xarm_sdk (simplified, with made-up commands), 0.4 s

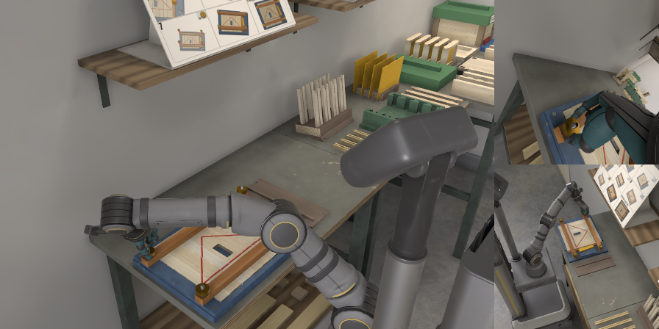R 494 204 60, 1 0 -100, 42 -91 0, 9, tips 3 24 103, 16 55 105, 6 38 53. Base. Camera -221 674 807, 56 -64 -53, -75 -66 -1
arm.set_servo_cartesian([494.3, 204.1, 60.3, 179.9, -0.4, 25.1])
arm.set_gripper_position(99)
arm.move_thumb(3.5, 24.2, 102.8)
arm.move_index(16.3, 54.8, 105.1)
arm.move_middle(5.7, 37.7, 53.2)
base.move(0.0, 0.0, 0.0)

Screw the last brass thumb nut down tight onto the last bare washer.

arm.set_servo_cartesian([493.8, 203.7, 60.6, 179.8, -0.4, 24.3])
arm.set_gripper_position(0)
arm.move_thumb(25.5, 59.2, 83.8)
arm.move_index(20.2, 21.8, 86.1)
arm.move_middle(5.7, 37.7, 53.1)
base.move(0.0, 0.1, 0.0)
